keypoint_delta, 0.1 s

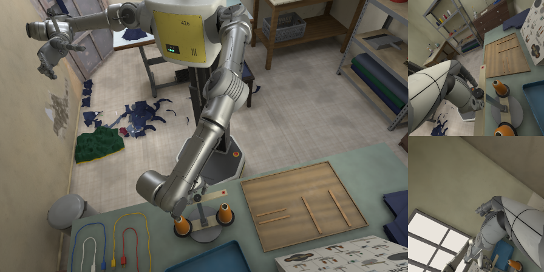R -469 404 654, 82 -8 -57, -57 5 -82, 104, tips 9 -10 133, 25 112 135, 7 113 135, -11 113 131. L -97 797 355, 0 100 0, -76 0 -65, 22, tips 14 -24 134, 17 -78 136, 7 -46 80, -11 -44 71. Base. Camera 1104, -7 79 61, 100 9 0

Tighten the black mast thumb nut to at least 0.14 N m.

R500500500500500499500500499 L500500500504500502497500497t500500500i500500500m500500500r500500500 B500500500
